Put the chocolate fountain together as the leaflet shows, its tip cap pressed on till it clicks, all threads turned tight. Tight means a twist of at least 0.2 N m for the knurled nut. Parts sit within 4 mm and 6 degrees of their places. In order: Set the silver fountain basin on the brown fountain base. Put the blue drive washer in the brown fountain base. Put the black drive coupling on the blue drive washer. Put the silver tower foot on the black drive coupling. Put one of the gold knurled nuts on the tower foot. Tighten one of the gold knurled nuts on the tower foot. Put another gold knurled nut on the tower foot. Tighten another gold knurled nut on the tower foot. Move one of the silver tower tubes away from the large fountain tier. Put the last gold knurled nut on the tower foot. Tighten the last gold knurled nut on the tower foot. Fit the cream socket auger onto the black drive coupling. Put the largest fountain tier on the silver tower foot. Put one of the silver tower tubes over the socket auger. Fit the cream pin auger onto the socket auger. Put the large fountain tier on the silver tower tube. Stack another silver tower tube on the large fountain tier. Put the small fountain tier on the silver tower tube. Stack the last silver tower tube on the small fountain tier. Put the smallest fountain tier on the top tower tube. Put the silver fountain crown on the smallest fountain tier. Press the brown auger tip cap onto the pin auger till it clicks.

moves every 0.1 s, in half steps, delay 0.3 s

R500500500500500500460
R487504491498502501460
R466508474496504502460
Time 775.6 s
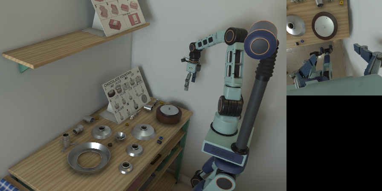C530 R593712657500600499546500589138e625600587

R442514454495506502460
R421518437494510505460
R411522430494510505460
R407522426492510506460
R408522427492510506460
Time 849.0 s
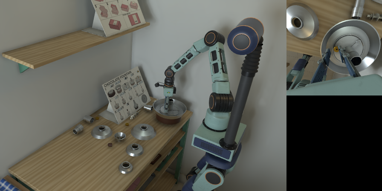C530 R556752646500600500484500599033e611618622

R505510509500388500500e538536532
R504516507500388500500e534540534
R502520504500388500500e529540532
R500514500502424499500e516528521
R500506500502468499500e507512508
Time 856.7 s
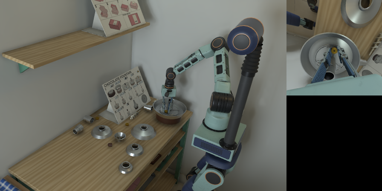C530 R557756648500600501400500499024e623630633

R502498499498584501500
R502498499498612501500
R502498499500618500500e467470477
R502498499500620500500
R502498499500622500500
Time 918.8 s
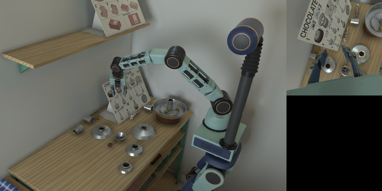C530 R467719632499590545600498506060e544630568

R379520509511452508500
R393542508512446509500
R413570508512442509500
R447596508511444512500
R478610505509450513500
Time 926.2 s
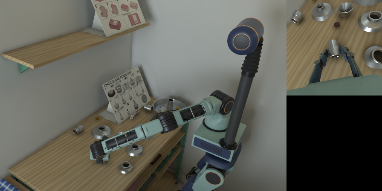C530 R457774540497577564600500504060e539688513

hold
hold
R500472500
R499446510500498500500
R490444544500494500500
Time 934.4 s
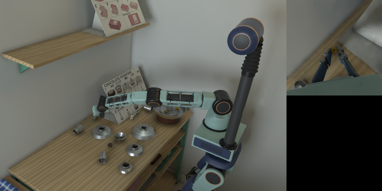C530 R436776645476577559592500538023e526684569

R540456440493460495500
R552448428493450492500
R568444424493444490500
R587444441493448492500
R603450467497456495500
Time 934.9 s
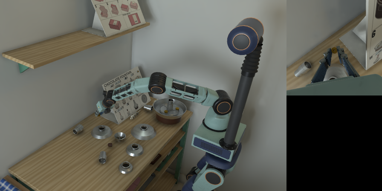C530 R443761632462579547578500563023e533649563

R612462501499470498500
R618474529501484502500
R617486548503494505500
R617490559504498507500
R615490565504502507500
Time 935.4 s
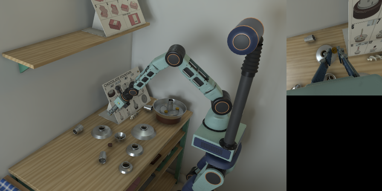C530 R469747622449581528547500588023e554620577

R614492563504502507500
R616492562504500507500
R615490560504500507500
R613492561503500505500
R613494561502500504500
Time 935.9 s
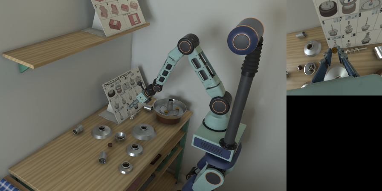C530 R501744637442576530546500589023e570612590

R610496563e552496540
R611498565
R610502568498502496500
R607506567497502495500
R600512562496500493500
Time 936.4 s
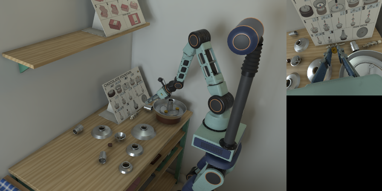C530 R531742654439573532546500589023e586609601

R590518556496500493500
R557532537
R526544518501500497500
R507534505
hold
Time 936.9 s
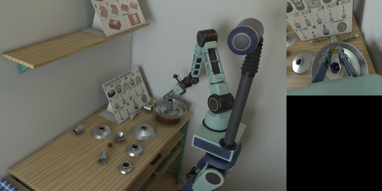C530 R558745670442576530546501589023e595613613

R510526497503500496500
hold
hold
hold
R514526497505498497500
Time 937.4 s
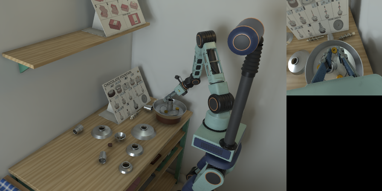C530 R558748672443577529547501588023e595614614

R517528498
R499502503500500500500
hold
hold
hold
hold
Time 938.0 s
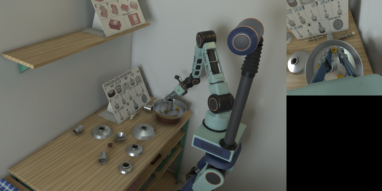C530 R558747672443577529547501588023e595614614

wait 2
R502504499
R502510499
R502514499
R500500500
R502498499
hold
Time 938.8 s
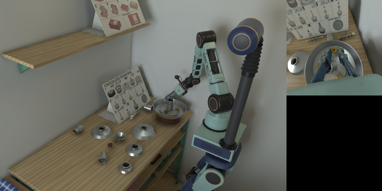C530 R558748672443577529547501588023e595615614

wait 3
R501500497
R499502498
R499504498
R499506498
hold
R499506498
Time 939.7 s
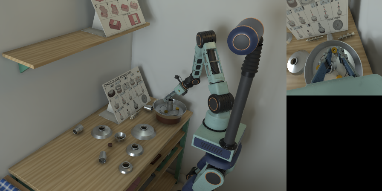C530 R558748672443577529547501588023e595614614

R500504500500500500500
hold
R500504500
R499506498
hold
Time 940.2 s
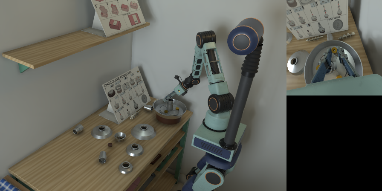C530 R558748673443577529547502588023e595615614

R499504498
hold
R499504498500500500500
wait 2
R500500500
R499498498
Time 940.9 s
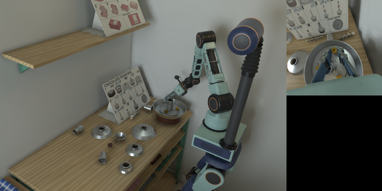C530 R558748673443577529547502588023e594615615

R501496497
R506496494502500499500
R510498493
R500500500500500500500
hold
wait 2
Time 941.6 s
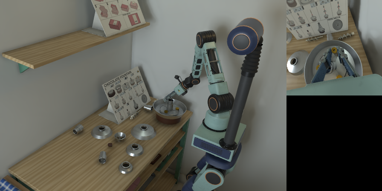C530 R559748672443577530547501588023e595614614

hold
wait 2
R500506500
R500510500
R500514500
R500500500
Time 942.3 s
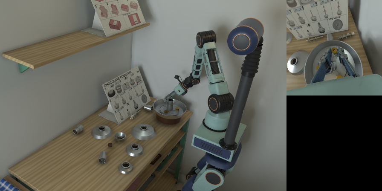C530 R558748673443577529547501588023e595615614

R501496497
hold
hold
hold
hold
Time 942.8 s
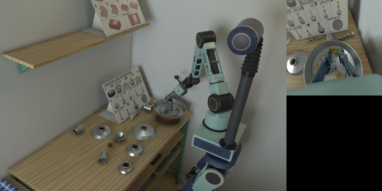C530 R558748673443577529547501588023e594615614

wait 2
R497502499
hold
R496504497
R500502496
hold
R503502496
R504502495
R505502497
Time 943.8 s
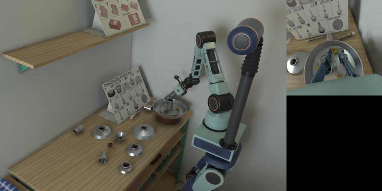C530 R558748673443577529547501588023e594615615

R504502500
R504502503
R505502504
hold
R502500504
R499500503
R496502502
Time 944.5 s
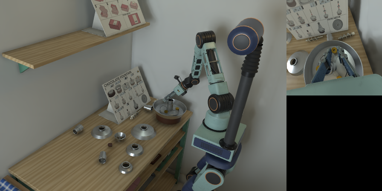C530 R558749673443577529547501588023e594615615

hold
R497500499
R499500498
R501502497
hold
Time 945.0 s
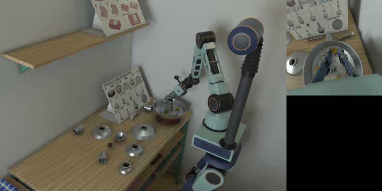C530 R558749673443577529547501588023e594616615

hold
R502502499
R502506499
R502510499
R500500500500500500500
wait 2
